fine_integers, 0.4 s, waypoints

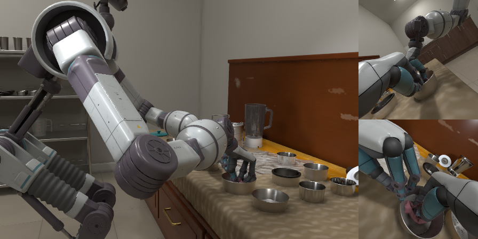R 683 -112 584, 0 6 -100, 98 22 1, 0, tips 19 39 152, 29 57 153, 6 58 153. L 649 -49 624, 14 -62 -77, -17 76 -63, 0, tips 19 -52 152, 30 -62 155, 6 -63 155. Base. Camera 279 -1213 1012, 14 98 -16, 99 -14 1
68287,-11154,58392,-19373,-24240,-699,0,1940,3913,15232,2945,5740,15314,615,5753,15274,64928,-4943,62446,-3228,28683,-10225,0,1867,-5176,15208,3012,-6230,15473,561,-6330,15471,0,0,0

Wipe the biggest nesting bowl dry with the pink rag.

65863,-9735,57988,-19335,-24220,-681,0,2447,6464,14355,2849,4231,14616,675,5157,14936,64901,-5008,62120,-3262,28757,-10186,0,2177,-5480,15148,3029,-5876,15362,543,-6038,15302,6,12,-1
